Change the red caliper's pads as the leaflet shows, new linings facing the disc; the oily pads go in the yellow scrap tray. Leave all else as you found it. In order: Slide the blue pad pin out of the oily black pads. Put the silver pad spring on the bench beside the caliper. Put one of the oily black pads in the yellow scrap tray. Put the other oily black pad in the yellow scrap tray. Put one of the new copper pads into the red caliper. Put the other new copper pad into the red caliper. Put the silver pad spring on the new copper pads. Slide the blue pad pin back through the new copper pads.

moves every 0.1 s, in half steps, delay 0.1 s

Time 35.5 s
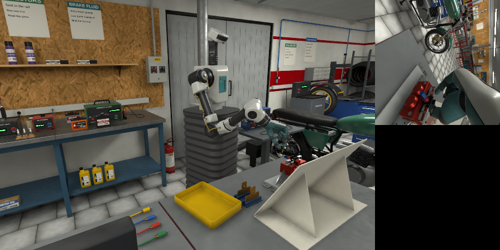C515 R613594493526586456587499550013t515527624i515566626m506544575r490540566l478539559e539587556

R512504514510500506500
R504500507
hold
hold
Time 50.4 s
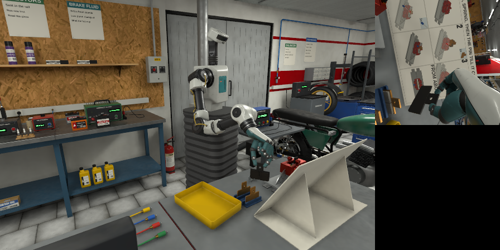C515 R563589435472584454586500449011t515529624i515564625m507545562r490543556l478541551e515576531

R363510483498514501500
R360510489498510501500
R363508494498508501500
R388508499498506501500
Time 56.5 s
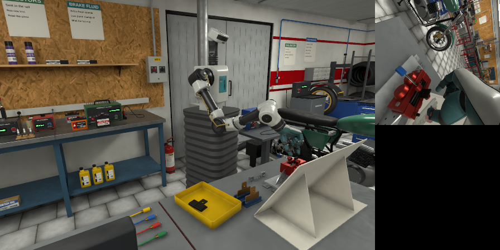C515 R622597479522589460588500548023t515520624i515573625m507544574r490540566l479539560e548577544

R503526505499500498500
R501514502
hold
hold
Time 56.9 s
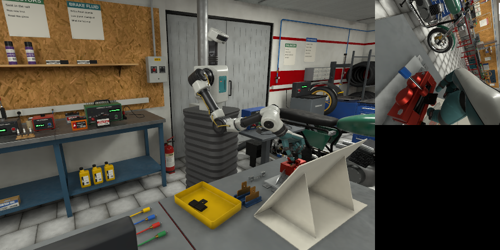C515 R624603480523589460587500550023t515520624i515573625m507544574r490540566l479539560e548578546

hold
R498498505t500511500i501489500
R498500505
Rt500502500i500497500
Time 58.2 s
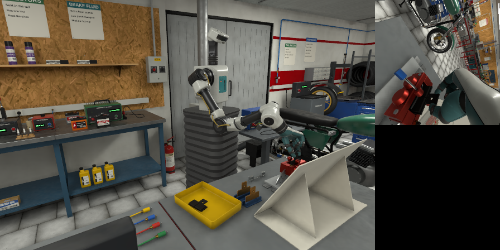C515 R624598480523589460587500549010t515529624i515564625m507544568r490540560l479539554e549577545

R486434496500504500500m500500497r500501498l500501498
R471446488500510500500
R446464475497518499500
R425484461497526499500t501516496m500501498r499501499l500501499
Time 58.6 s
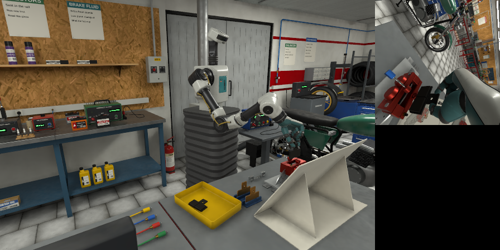C515 R620585479522589459589500546010t515529624i515565625m507544564r490541557l479540552e549575542

R406500453497534499500
R395508445497538499500
R394512443497538499500
R397510444496536500500
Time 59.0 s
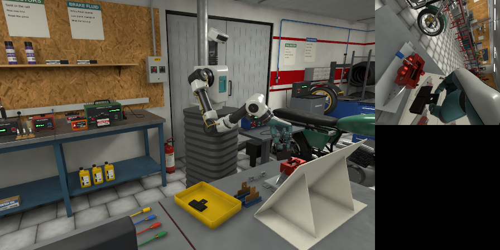C515 R601585468512588453597500524011t515529624i515565625m507545562r490542556l478541551e531579537

R394512443496538500500
R397510444496538500500
R394510443496538500500
R394510443496538500500
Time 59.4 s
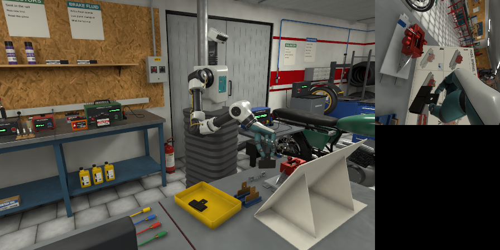C515 R578588455498587450600500496011t515529624i515565625m507545562r490542556l478541551e509578533

R397512444496536502500
R396512442496538502500
R396510442495538503500
R396510442495538503500
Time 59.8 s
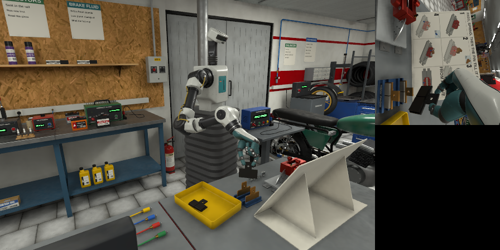C515 R554591441484586451595500468011t515529624i515565625m507545562r490542556l478541551e491571531

R400514445496536502500
R408520447496536502500
R425534458496536502500
R450542470497532504500
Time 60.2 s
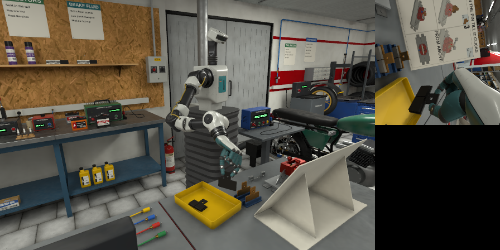C515 R532595429470584455583500444011t515529624i515564625m507545562r490542556l478541551e483565529

R476542486497522504500
R494532497496514502500
R502516504
hold
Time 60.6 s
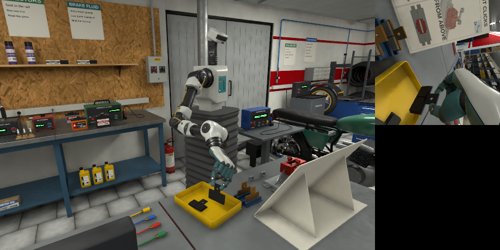C515 R524604424461583460571500430011t515529624i515564625m507545562r490542556l478541551e488569530

hold
hold
R500508500
R499524498501502502500
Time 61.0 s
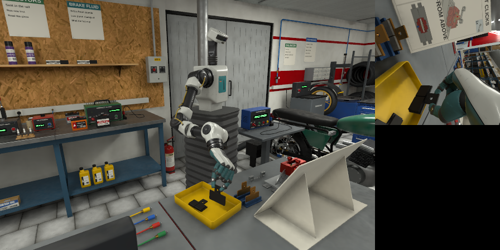C515 R524605424461583460571500430011t515529624i515564625m507545562r490542556l478541551e489570531

R499538498
R501546502
R507540510
R516526517501500497500
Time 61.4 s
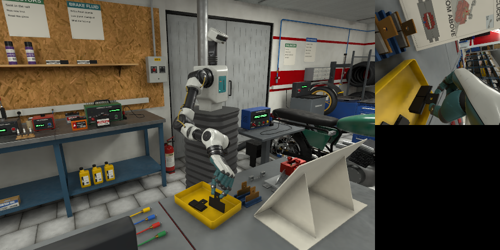C515 R524614424460583461570501429011t515529624i515564625m507545562r490542556l478541551e493573532

R521516523504500495500
R523518526506500494500
R522526524508500493500
R519528522507500492500
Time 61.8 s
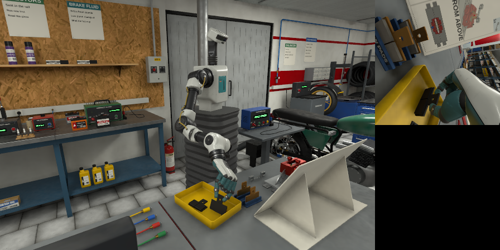C515 R528618428462585463570500429010t514529624i515564625m507545562r490542556l478541551e495575534

R516528517507500492500
R513528516509500491500
R508522511508500493500
R505514509506500494500
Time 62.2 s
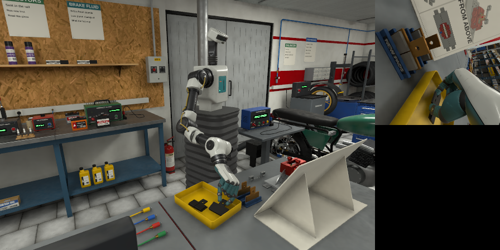C515 R531626431468589468570500429011t515529624i515564625m507545562r490542556l478541551e497577536

R503506505
hold
hold
hold
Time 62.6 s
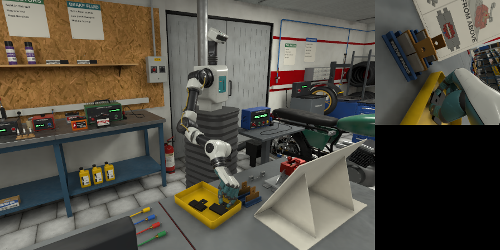C515 R532628432470591470570500429011t515529624i515564625m507545562r490542556l478541551e497577536

hold
R501498502t501512497i502488497r500501499l500501500
Rt500504499i501496499r500501500l500501500
R501488502t500499500i500501500r500499500l500499500
R501474502t500497500i500503500r500499500l500499500
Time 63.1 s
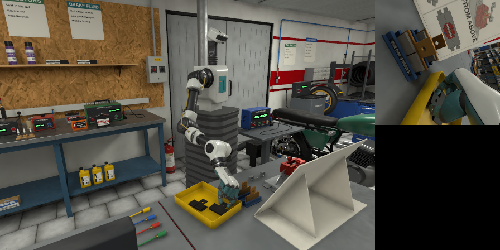C515 R532629432470591470570500429012t514528624i515565625m507545562r490543556l478542551e497577536

R501458502t500495500i500505500
R502444504500498500500t500492500i500507500m500499505r500499504l501499504
R510436506500486500500t501495500i500505500m500498507l501499503
R518436508500472500500m499499508r500499507l501499506
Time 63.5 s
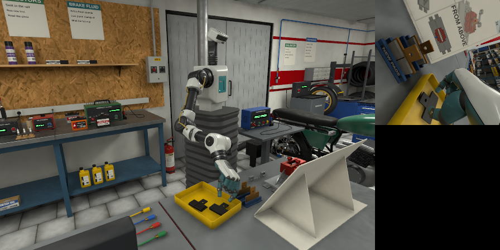C515 R533619432470591470572500430021t514522624i515572625m507544565r490541559l478540553e494575535

R532440512500454500500m499500506
R543448516501438502500m500500504r500500504l501500504
R551454515500426500500r500500502l500500502
R556458515502420499500m500500502r500500502
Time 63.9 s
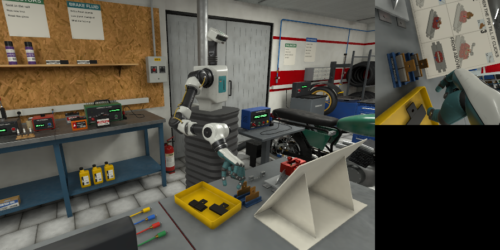C515 R540608434483590461592501462023t515520624i515573625m506543573r490540565l479539559e487569531

R557470517502418499500
R559484516502420499500
R557498513502426499500
R554506512502432499500
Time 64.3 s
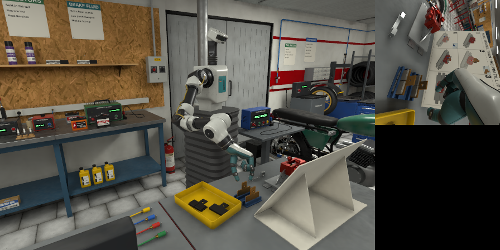C515 R553603437507591458598501520023t515520624i515573625m506543574r490540566l478539559e492563523

R541506512502450499500
R526504511502468499500
R510500506500486500500
R502496504500496500500
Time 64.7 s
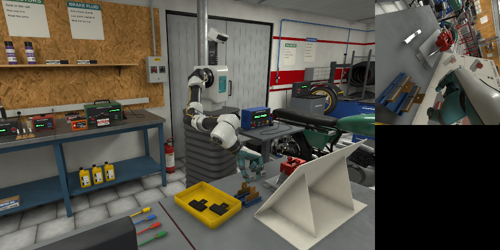C515 R561606439521591464587500550023t515520624i515573625m506543574r490540566l478539559e507561517

hold
hold
R500504504
R500514504
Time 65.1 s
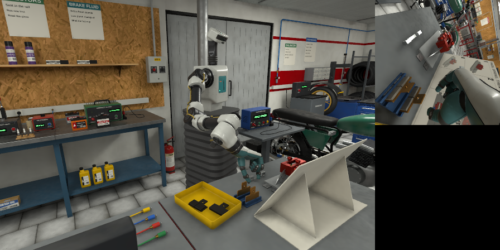C515 R561605439521591464586500551023t515520624i515573625m506543574r490540566l478539559e508560517

R499526503
R499532503
R500532504
R500526504
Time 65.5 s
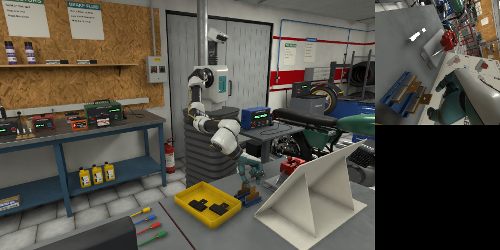C515 R561612439521591464586500551023t515520624i515573625m506543574r490540566l478539559e510561517

R499516503
R499508503
hold
R500498504
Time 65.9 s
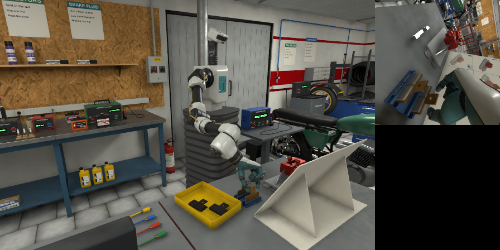C515 R561616439521591464586500550023t515520624i515573625m506543574r490540566l478539559e512561517

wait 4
R500494504
hold
hold
hold
R498496505t500512500i500489500
R498498505
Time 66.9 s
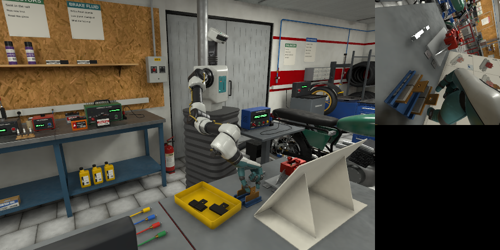C515 R561616439521591464586500550022t515521624i515573625m506543574r490540566l478539559e512561517

Rt500502500i500498500
Rt501506498i501495498m500500499r500500499l501500499
Rt501512496i502488496m500500497r500500497l501500497
R499494503t501516495i502484495
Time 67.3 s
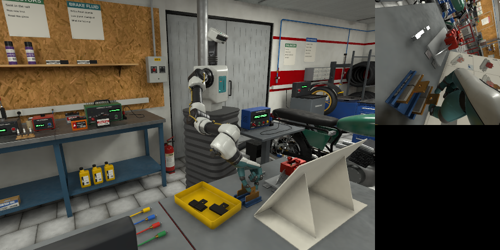C515 R561616439521591464586500550011t515528624i516566625m506543574r490540565l479539559e511562518

R500486504m500500497r500500497l501500497
R500476504t501515496m500500497r500500497
R500460504m500500497r500500497l500500498
R504446507m500500497r500500497l500500498
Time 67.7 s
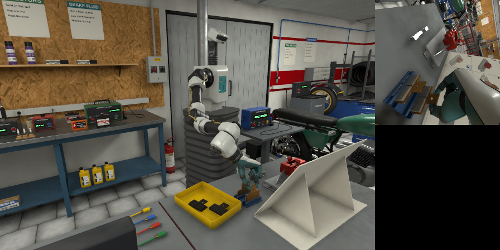C515 R561614439521591464586500550010t515529624i515565625m506543570r490540561l479539555e510562518

R518438517m500500497r500501497l500500498
R537440530
R560446545m500500497r500501498l500501498
R580452557
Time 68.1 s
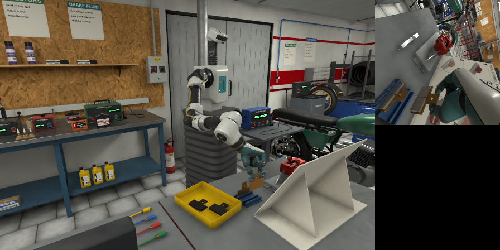C515 R566602443521591464586501550010t515529624i515565625m507543566r490541558l479540553e507562518

R592454566
R596454569m500501498r500501499l500501499
R594456570
R596456569
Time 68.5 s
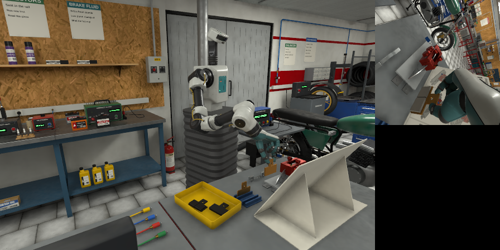C515 R586593457521591464586500550010t515529624i515565625m507544563r490542557l478541551e515569523

R592460566m500501500r499501499l500501500
R594464565
R587476560
R581486554
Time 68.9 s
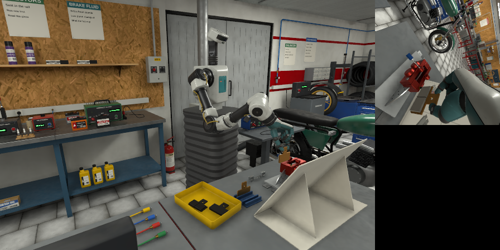C515 R607586470521591464586500550010t515529624i515565625m507545563r490542556l478542551e534573531

R572494545
R562498539
R543498529
R526498518
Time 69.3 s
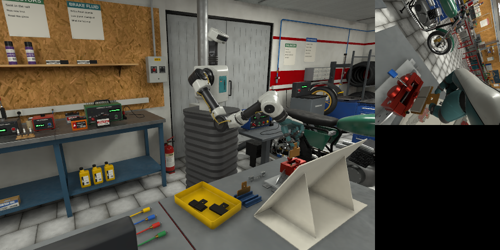C515 R621585479521591464586500550010t515529624i515565625m507545563r490542556l478542551e549573539

R512498509
hold
hold
R499512503503500501500
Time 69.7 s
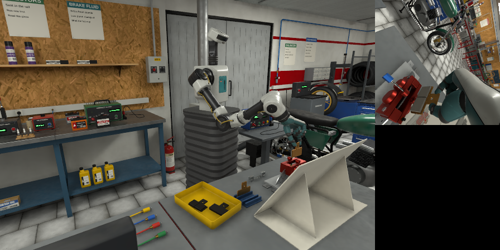C515 R624586480521591464586500550010t515529624i515565625m507545563r490542556l478542551e553573541

R497526504504500503500
R497530504504498503500
R499524503
R501518502
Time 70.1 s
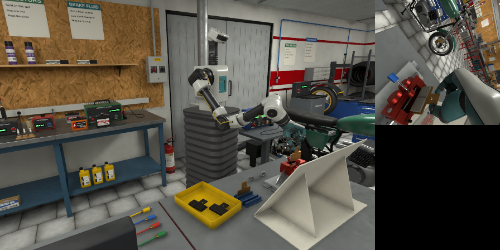C515 R623591480520592466586500551010t515529624i515565625m507545563r490542556l478542551e552573541

R501514502
R503510501
R502508499
R500510500
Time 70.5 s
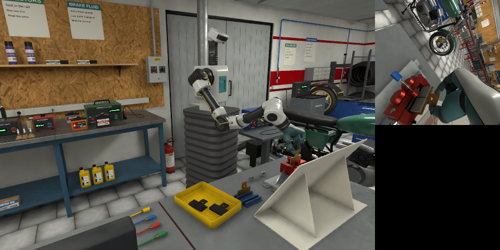C515 R624595480520592466586500551010t515529624i515565625m507545563r490542556l478542551e551574542

R501512502
R500516504
R500518504
R500520504t500515496r500501500
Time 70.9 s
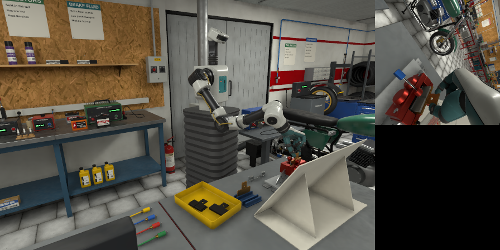C515 R624599480520592466586500551010t515529624i515565625m507545563r490542556l478542551e551574542

R500518504
R499512503
R499506503
hold
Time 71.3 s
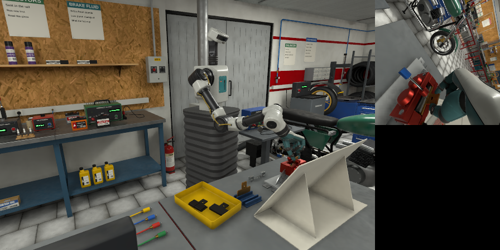C515 R624603480520592466586500551010t515529624i515565625m507545563r490543556l478542551e550575543

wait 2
Rt500508498i501492498
R499492503t500501500i500499500
R499484503t500498500i500502500
R499476503500502500500t500496500i500504500
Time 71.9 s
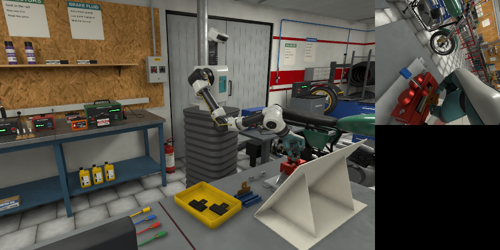C515 R624603480520592466586500551012t515528624i515566625m507545563r490543556l478542551e550576543

R496466500500508500500t500492500i500507500m500499503r500499502l500499501
R490460499501516502500m500498507r500500504l501498505
R478466494504532503500i500503500m500498507r500499504l500499503
R467476489505548502500m500500506r500499503l501499505
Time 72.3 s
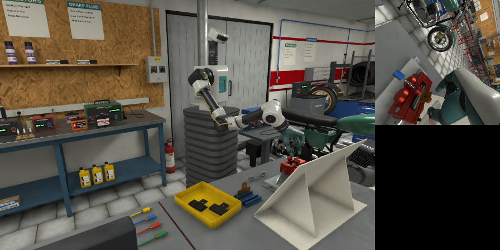C515 R622596479516592465590500543022t515521624i515573625m507543568r490543559l478540554e550575543

R456488481508562502500m500500504r500497504l501499504
R449496477510572501500m500500503r500498505
R446500475509576500500r500499503l500500502
R446500477509574500500r500500502l500500501
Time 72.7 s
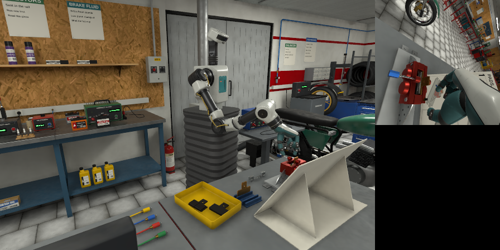C515 R611595474499595468600500496023t515520624i515573625m507543573r490540565l479539558e547579546

R446500475508576498500
R445498473508578498500
R443498474507576496500
R443498474506576494500
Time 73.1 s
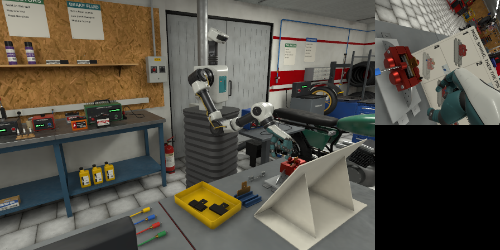C515 R599595468486597480582500443023t515520624i515573625m507543574r490540566l478539559e545581549

R443500474506576494500
R443502474505576493500
R443502474503576494500
R441504475502576492500
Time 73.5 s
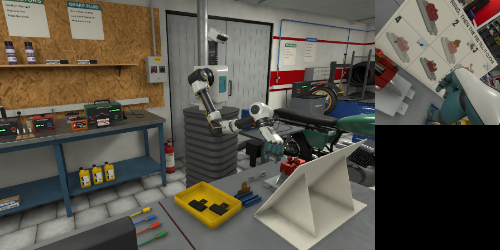C515 R586596463484599493539500408023t515520624i515573625m507543574r490540566l478539559e543582548

R441508475501578490500
R442514477500576491500
R442514477498576492500
R442514477498576492500
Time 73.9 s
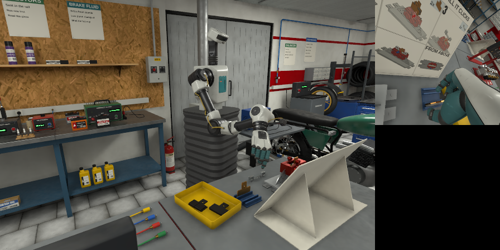C515 R574599457490599502483500401023t515520624i515573625m507543574r490540566l478539559e541580543

R443514478496578493500
R444514480494576494500
R448510483494568494500
R453510484494560494500
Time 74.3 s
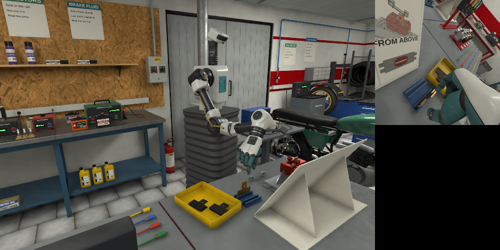C515 R562603452497600503432500426023t515520624i515573625m507543574r490540566l478539559e540576537

R467506489495544496500
R478502494497530499500
R490498499498514501500
hold
